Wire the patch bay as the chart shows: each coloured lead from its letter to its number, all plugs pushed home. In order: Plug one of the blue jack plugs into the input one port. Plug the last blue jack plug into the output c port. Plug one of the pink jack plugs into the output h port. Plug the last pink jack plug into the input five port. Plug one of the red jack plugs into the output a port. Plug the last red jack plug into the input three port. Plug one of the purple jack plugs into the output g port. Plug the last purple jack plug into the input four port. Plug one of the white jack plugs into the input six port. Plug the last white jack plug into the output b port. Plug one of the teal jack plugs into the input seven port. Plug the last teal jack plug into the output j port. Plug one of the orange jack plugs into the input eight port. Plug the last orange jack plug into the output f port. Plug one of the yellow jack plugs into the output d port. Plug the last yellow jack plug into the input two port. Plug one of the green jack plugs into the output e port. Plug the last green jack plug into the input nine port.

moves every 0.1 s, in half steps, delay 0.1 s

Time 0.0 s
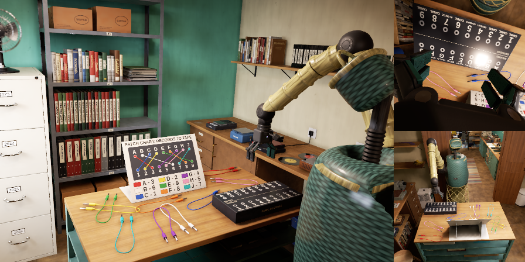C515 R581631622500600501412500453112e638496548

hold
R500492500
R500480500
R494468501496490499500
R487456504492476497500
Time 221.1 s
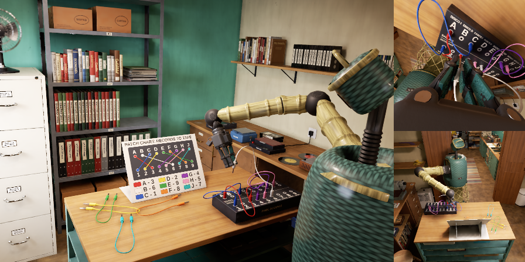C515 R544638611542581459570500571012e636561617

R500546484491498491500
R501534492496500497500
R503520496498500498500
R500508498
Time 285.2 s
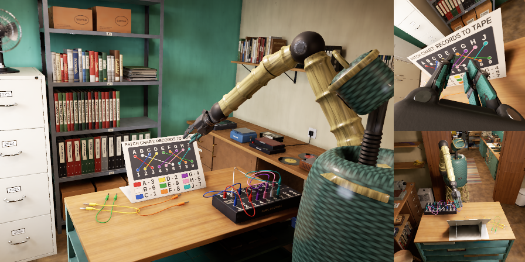C515 R494615640446568549579561503030e599500552

R526520512493532491500e529514549
R534516513496530485500e531516549
R537512512496528485500e529516547
R540510506495528483500e529516545
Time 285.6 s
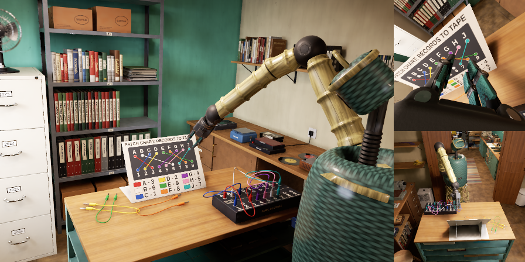C515 R501619643464574557581555480030e605503562

R542508501493526483500e528518543
R543506497493524483500e528518541
R545502495493524483500e528518539
R544500491491522480500e527518537
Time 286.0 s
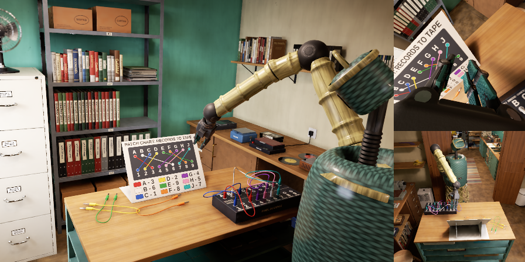C515 R510620643486580558582543461030e612507571

R544498489491520480500e525520534
R543496486491520482500e523518532
R543494484489518482500e524518530
R541492484489516482500e522516528
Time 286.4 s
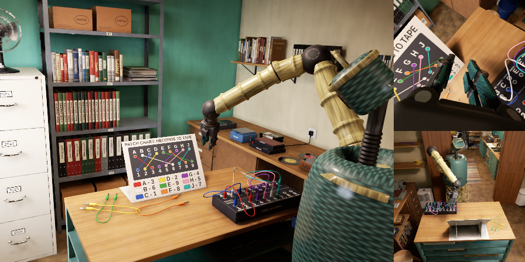C515 R520619641506585553579529446030e617511578

R537490484490514484500e520516525
R535488483490514484500e519516523
R533488485490512484500e515516521
R528488486492510487500e515514519
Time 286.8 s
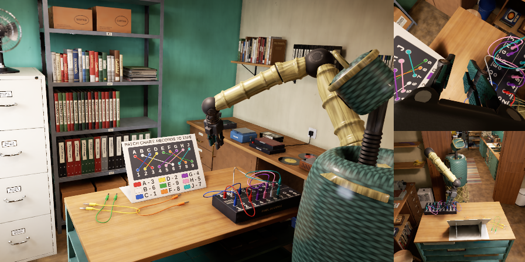C515 R529617638521587545575515436030e622514584

R526488486492508489500e514512516
R524488488494508489500e512510514
R522490489493506491500e508508511
R516492490495504493500e507506509
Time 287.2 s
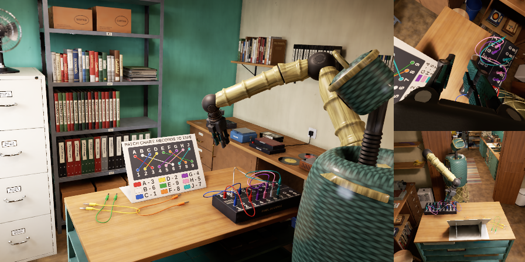C515 R535614635531587539572505431030e625516587

R511492492497504493500e505506507
R509494495497504495500e503506505
Re502504502
R502498498
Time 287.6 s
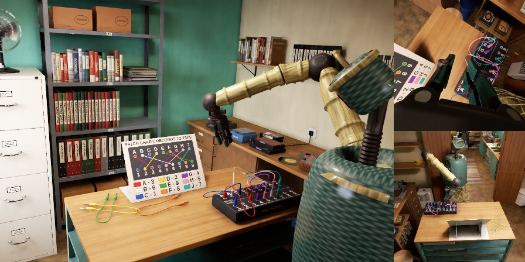C515 R538613634535587535570500429030e626517588

hold
hold
hold
hold
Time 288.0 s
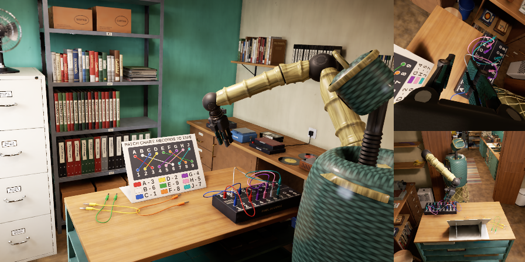C515 R538613634535587535570500429030e627517588

hold
R498488500
R494474499500500498500
R477460494503500496500
R455456487505498495500
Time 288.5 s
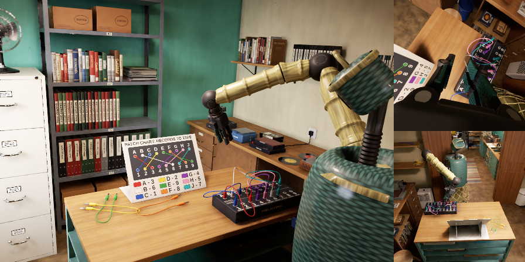C515 R536608633536586536570500429030e625516586

R422470480510498489500e416496471
R397488476515498484500e378510465
R383500474517496482500e361518456
R381502471517496484500e362526450
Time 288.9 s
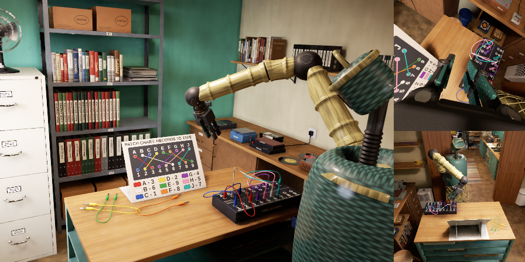C515 R515604628544578544571499430030e601517578

R385506470516496486500e368538449
R389520473516496486500e372550452
R402550479514496488500e384562464
R420580483511496492500e402568477
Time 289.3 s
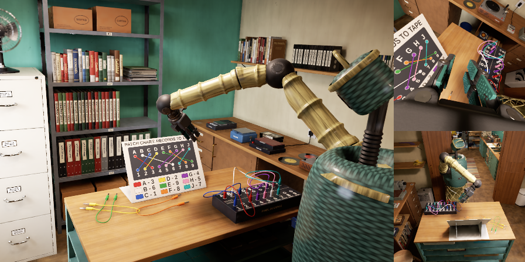C515 R491609622550568553573499431030e573528568

R445602487507498495500e423570488
R465612492505498497500e439568499
R479618495e452566507
R485620496502498500500e460566510
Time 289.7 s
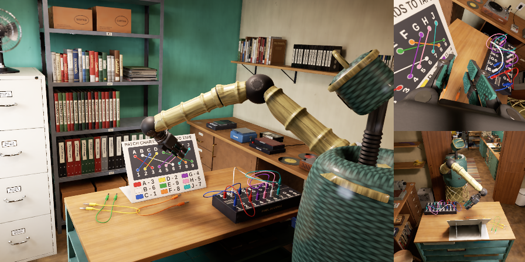C515 R482633620552565556573499432030e559543567

R490620498e462568512
R494618499502500500500e466568511
R496610497e470564510
R498600498e476560508
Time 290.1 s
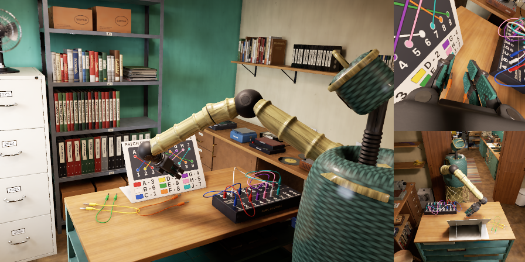C515 R480659619553564556573499432030e551559569

R500580500e483550507
R500562500
R500542498
R500524498
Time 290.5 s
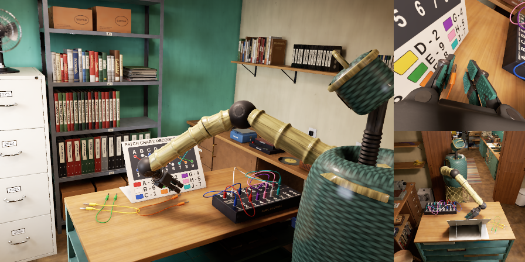C515 R480674619552564556573500432031e547568570

R500510500
hold
hold
hold
R498500500500498500500
